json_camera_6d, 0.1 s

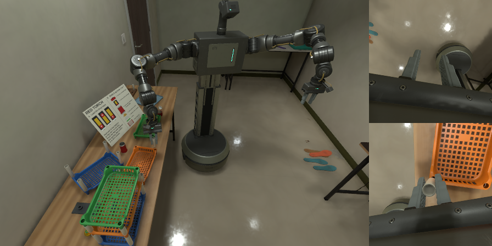R -191 122 1131, 5 94 35, -99 10 -12, 18. L 750 -130 1100, 0 76 65, -100 2 -3, 36. Base. Camera 943, 1 -76 -65
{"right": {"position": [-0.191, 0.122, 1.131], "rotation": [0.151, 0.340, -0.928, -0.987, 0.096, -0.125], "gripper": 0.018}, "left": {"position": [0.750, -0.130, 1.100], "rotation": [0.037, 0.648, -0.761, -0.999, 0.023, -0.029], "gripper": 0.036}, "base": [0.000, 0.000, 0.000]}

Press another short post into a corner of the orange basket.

{"right": {"position": [-0.192, 0.126, 1.135], "rotation": [0.151, 0.340, -0.928, -0.987, 0.096, -0.125], "gripper": 0.000}, "left": {"position": [0.750, -0.130, 1.100], "rotation": [0.037, 0.648, -0.761, -0.999, 0.023, -0.029], "gripper": 0.036}, "base": [0.000, 0.000, 0.000]}
